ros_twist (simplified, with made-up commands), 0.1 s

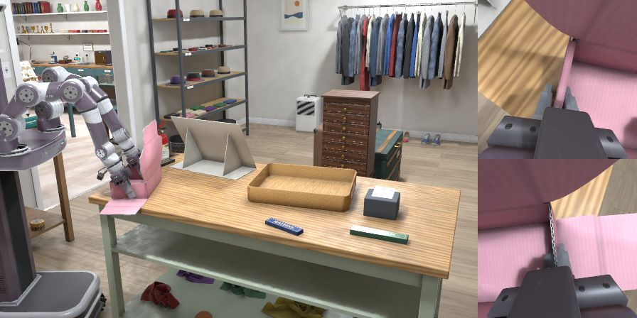R 509 -124 801, 44 -2 -90, 1 -100 2, 6. L 512 123 805, 43 7 -90, -1 -100 -8, 23. Base. Camera 1036 -1930 1514, -3 95 -30, 100 3 -2

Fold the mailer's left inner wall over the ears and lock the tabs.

right_twist: {linear: {x: 0.005, y: 0.000, z: -0.003}, angular: {x: 0.00, y: 0.00, z: 0.00}}
right_gripper: {position: 0.000}
left_twist: {linear: {x: 0.013, y: -0.014, z: 0.020}, angular: {x: -0.05, y: 0.36, z: -0.08}}
left_gripper: {position: 0.023}
cmd_vel: {linear: {x: 0.000, y: 0.000}, angular: {z: 0.00}}
